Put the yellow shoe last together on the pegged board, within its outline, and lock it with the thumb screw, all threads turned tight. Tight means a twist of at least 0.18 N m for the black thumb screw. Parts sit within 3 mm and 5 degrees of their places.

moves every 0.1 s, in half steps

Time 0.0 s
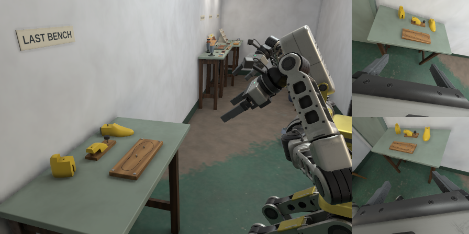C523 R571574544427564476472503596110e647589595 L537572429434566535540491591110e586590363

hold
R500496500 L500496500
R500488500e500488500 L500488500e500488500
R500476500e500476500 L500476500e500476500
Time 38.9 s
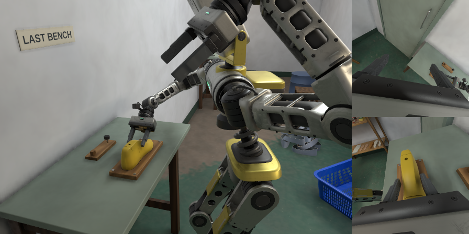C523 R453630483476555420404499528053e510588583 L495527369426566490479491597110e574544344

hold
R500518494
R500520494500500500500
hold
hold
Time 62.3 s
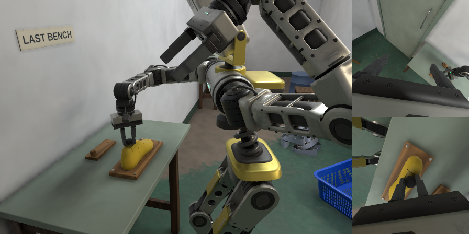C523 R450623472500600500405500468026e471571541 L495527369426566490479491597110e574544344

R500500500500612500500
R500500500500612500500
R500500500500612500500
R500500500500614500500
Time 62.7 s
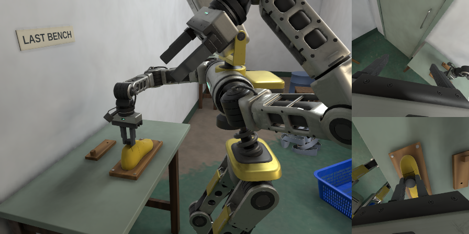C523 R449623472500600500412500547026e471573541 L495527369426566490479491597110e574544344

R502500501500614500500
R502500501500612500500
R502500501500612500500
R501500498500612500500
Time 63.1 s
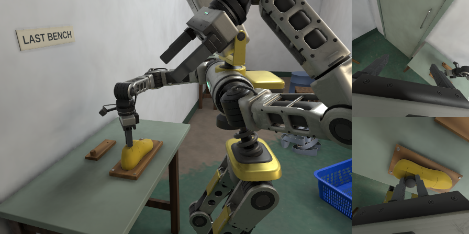C523 R449623472500600500475500597026e471574540 L495527369426566490479491597110e574544344

R501500498500612500500
R501500498500612500500
R501500498498612499500
R501500498498612499500
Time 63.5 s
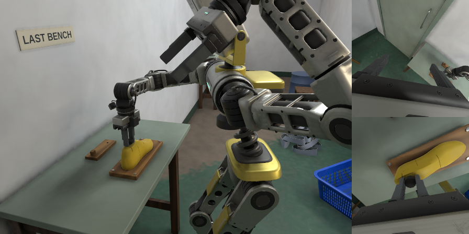C523 R449623472500600500554500584026e472577540 L495527369426566490479491597110e574544344

R501500498500612500500
R501500498500614500500
R501500498498614499500
R501500498498604499500
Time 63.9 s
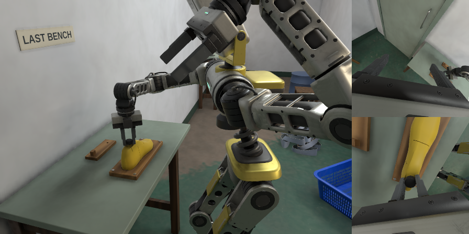C523 R449623472500600500598500518026e472579539 L495527369426566490479491597110e574544344

R501500498500566500500
R501500498500526500500
hold
hold
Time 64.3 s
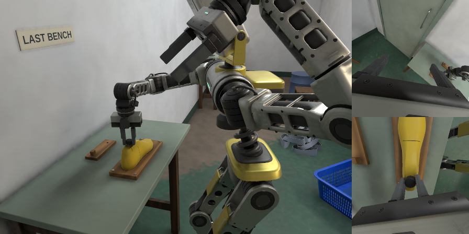C523 R450623472500600500600500498026e472581539 L495527369426566490479491597110e574544344

R501500498500454500510
R501500498500408500509
R500500500500388500500
R499500502500388500500
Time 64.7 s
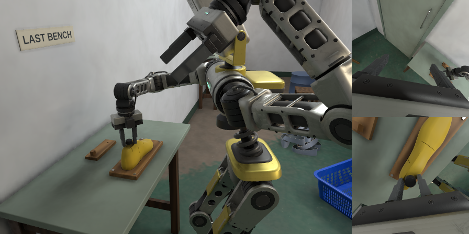C523 R450623471500600500587500549035e472579539 L495527369426566490479491597110e574544344

R499500502500388500500
R500500500500386500500
R500500500500386500500
R500500500500388500500
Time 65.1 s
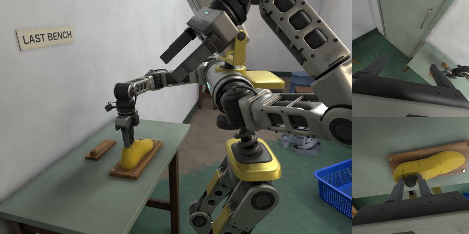C523 R450623472500600500523500597035e472576540 L495527369426566490479491597110e574544344

R500500500500388500500
R500500500500388500500
R500500500500388500500
R500500500500388500500
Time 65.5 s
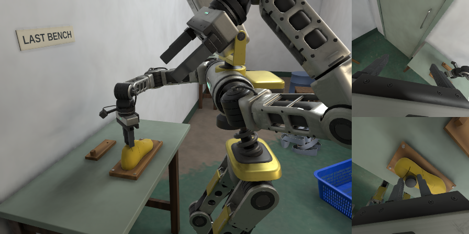C523 R450623472500600500436500577035e471574540 L495527369426566490479491597110e574544344

R499500502500388500500
R499500502500388500500
R500500500500388500500
R501500498500388500500
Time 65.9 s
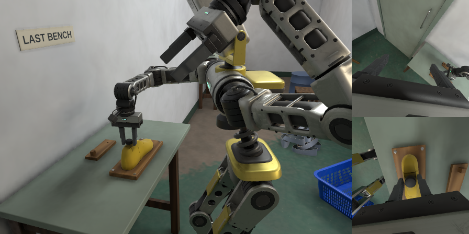C523 R450623472500600500400500506035e471572541 L495527369426566490479491597110e574544344

R501500498500388500500
R500500500500386500500
R500500500500386500500
R500500500500388500500
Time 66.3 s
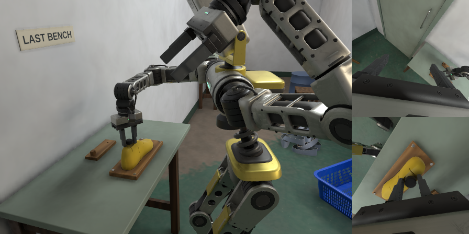C523 R450623472500600500428500431035e471570541 L495527369426566490479491597110e574544344

R500500500500388500500
R500500500502388501500
R500500500502388501500
R500500500500388500500
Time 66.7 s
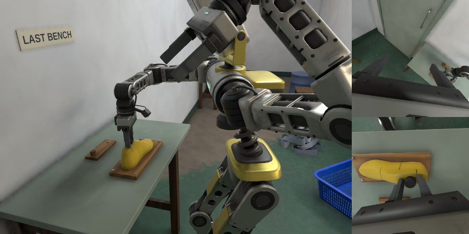C523 R450623472500600500502500400035e471569541 L495527369426566490479491597110e574544344

R500500500500388500500
R500500500500388500500
R500500500501388498500
R500500500501402498465
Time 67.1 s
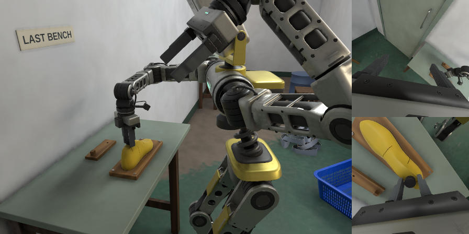C523 R450623472500600500573500432035e471568541 L495527369426566490479491597110e574544344

R500500500500478500500
R500500500500562500500
R500500500500604500500
R500500500500612500500
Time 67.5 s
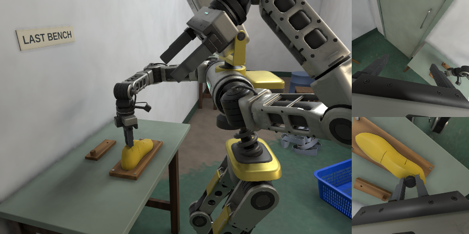C523 R450623472500600500540500408026e471568541 L495527369426566490479491597110e574544344

R500500500500612500500
R500500500500612500500
R500500500500612500500
R500500500500614500500
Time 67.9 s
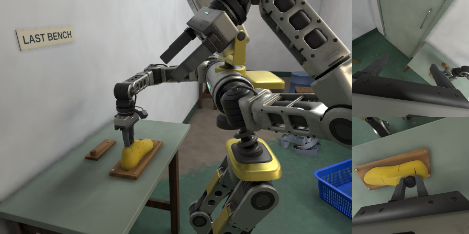C523 R450623472500600500460500408026e471569541 L495527369426566490479491597110e574544344

R500500500500614500500
R500500500500612500500
R500500500500612500500
R500500500500612500500
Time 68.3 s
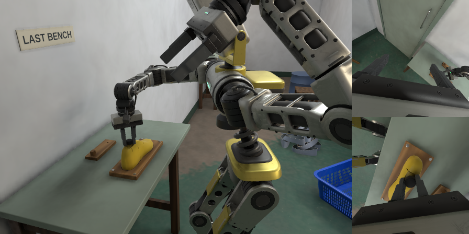C523 R450623472500600500405500467026e471571541 L495527369426566490479491597110e574544344

R500500500500612500500
R500500500500612500500
R500500500500612500500
R500500500500612500500
